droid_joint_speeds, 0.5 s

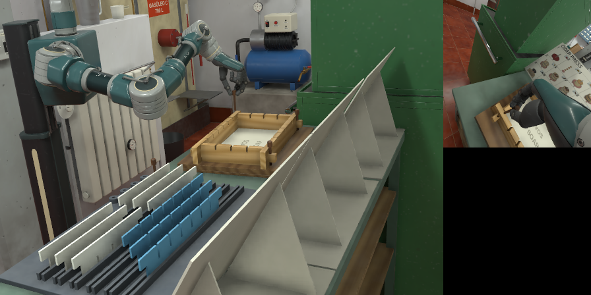R joints 75 24 -63 103 48 -92 54, 575 26 149, 0 1 -100, 98 22 1, 4, tips 15 36 124, 24 52 125, 7 58 126, -10 43 56, -22 42 51. Torso joints 657. Base. Camera 719 -1637 551, -11 94 -34, 99 9 -7

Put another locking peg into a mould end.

[-0.04, 0.01, -0.07, 0.06, -0.06, 0.03, 0.05, 1.00, 0.000, 0.000, 0.000, 0.000, 0.000, 0.000, 0.000, 0.000, 0.000, 0.000, 0.000, 0.000, 0.000, 0.000, 0.000, 0.002, 0.000, 0.000, 0.000]
